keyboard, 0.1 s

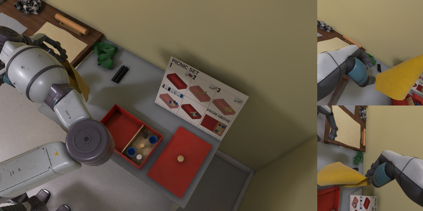R -391 852 640, 59 81 -2, -20 17 96, 0, tips 19 49 152, 32 59 154, 5 60 154. L -590 1046 652, 88 47 -9, -9 -1 -100, 36, tips 21 -30 153, 30 -86 155, 6 -86 154. Base. Camera 1287, 1 90 45, 100 -1 0

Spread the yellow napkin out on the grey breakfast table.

L> x1
